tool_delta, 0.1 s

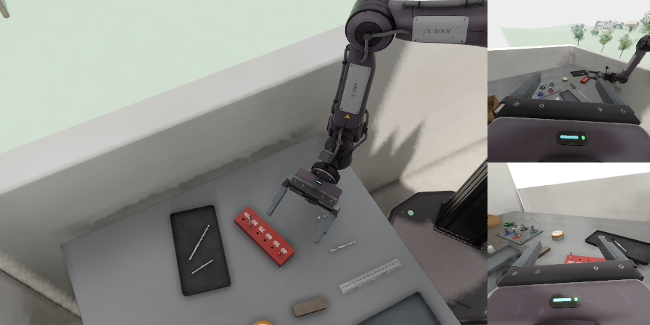R 99 933 381, -55 10 -83, -84 0 55, 110. L 626 657 74, -98 7 17, 17 2 99, 110. Camera 1867, -1 87 50, 100 1 0

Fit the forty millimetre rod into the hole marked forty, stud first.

done
